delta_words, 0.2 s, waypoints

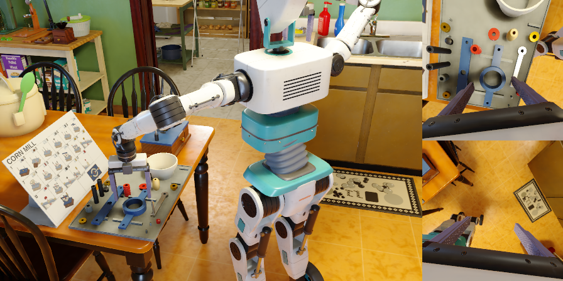R 383 517 1841, 0 100 0, 86 0 51, 128. L -312 891 1189, 0 100 0, 99 0 10, 108. Base. Camera 1732, -1 49 87, 100 3 0

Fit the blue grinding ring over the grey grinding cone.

R right 0 L down 8 tipaway 0 B500500500
